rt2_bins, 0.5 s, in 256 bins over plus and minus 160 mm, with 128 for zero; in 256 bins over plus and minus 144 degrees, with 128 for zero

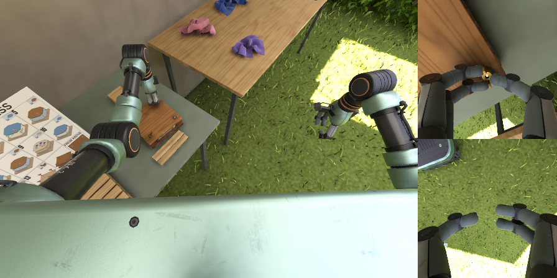R 429 -443 115, 0 0 -100, 97 -24 0, 24, tips 0 -22 129, 12 19 130, -12 20 131. L 637 228 63, 0 0 -100, 99 15 0, 4, tips 0 12 129, 12 -12 131, -12 -5 129. Base. Camera 116 -4 683, 45 -1 -89, -3 -100 0

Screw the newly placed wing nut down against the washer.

0 128 128 128 128 128 128 206 128 128 128 128 128 128 128 128 128 127 128 141 128 128 156 232 128 139 132 128 119 132 128 123 128 128 128 128
